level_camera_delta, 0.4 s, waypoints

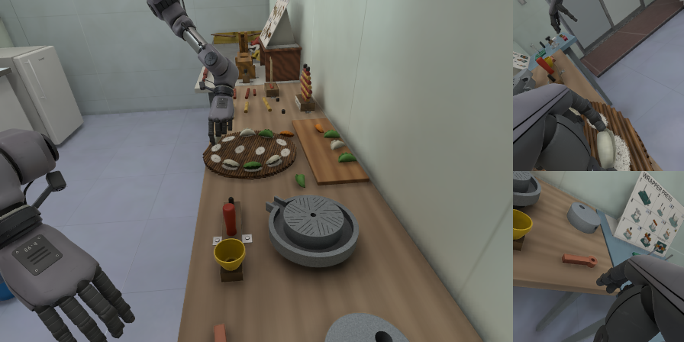R -250 375 241, 0 100 0, 88 0 -47, 96, tips 15 -12 123, 26 105 124, 5 106 125, -16 106 122, -40 102 103. L -151 431 876, -7 100 -1, 9 2 100, 30, tips 15 -14 124, 23 -75 125, 5 -43 69, -11 -41 61, -27 -38 55. Base. Camera 483, -2 54 84, 100 4 0

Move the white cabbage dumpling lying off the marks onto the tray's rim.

R500500500 L499518499500500500486t501496499i500504500m500500500r500500501l500500500
